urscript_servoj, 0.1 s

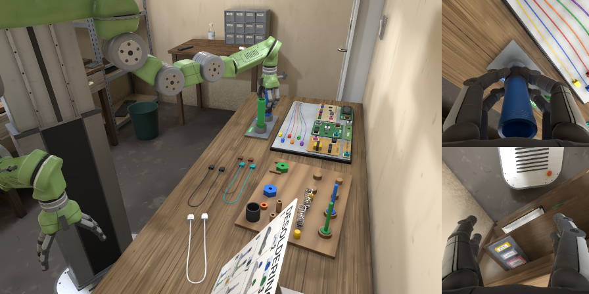R joints -15 -56 58 111 120 148 50, 271 -145 795, 0 0 -100, 9 100 0, 126, tips 18 -74 147, 18 74 147, -18 74 147, -18 -74 147. L joints 80 46 35 19 136 125 -145, 180 791 883, 0 0 -100, 94 -35 0, 15, tips 21 15 144, 18 -16 145, -18 -16 144, -18 18 145. Torso joints 636. Base. Camera 959 -232 1427, -63 58 -51, 69 72 -3
servoj([-0.2568, -0.9777, 1.0100, 1.9351, 2.0981, 2.5804, 0.8672]) # right
rq_move(0) # right
set_thumb([0.018, -0.074, 0.147]) # right
set_index([0.018, 0.074, 0.147]) # right
set_middle([-0.018, 0.074, 0.147]) # right
set_ring([-0.018, -0.074, 0.147]) # right
servoj([1.4043, 0.8100, 0.6064, 0.3374, 2.3780, 2.1810, -2.5289]) # left
rq_move(225) # left
set_thumb([0.021, 0.015, 0.144]) # left
set_index([0.018, -0.016, 0.145]) # left
set_middle([-0.018, -0.016, 0.144]) # left
set_ring([-0.018, 0.018, 0.145]) # left
set_torso([0.636])
set_base([0.000, 0.000, 0.0000])

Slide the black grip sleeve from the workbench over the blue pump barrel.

servoj([-0.2539, -0.9777, 1.0092, 1.9355, 2.0998, 2.5790, 0.8657]) # right
servoj([1.4046, 0.8004, 0.6137, 0.3402, 2.3790, 2.1822, -2.5330]) # left
rq_move(142) # left
set_thumb([0.019, 0.038, 0.146]) # left
set_index([0.018, -0.037, 0.147]) # left
set_middle([-0.018, -0.037, 0.146]) # left
set_ring([-0.018, 0.037, 0.146]) # left
set_base([0.000, 0.000, -0.0002])
